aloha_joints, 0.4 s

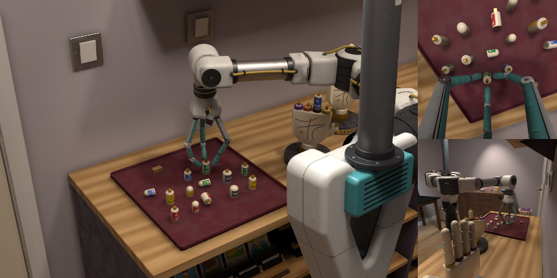R joints 92 35 -87 98 86 -91 30, 638 -124 45, 0 0 -100, 84 55 0, 33, tips 0 -23 199, 20 11 199, -20 11 199. Torso joints 268. Base. Camera -454 647 873, 71 -51 -49, -59 -81 -1
[1.602, 0.605, -1.512, 1.717, 1.502, -1.597, 0.529, 0.19, 0.000, -0.023, 0.199, 0.020, 0.011, 0.199, -0.020, 0.011, 0.199, 0.268, 0.000, 0.000, 0.000]

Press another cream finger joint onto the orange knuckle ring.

[1.589, 0.606, -1.516, 1.714, 1.493, -1.587, 0.526, 0.18, 0.000, -0.021, 0.200, 0.019, 0.011, 0.199, -0.019, 0.011, 0.199, 0.268, 0.000, 0.000, 0.000]
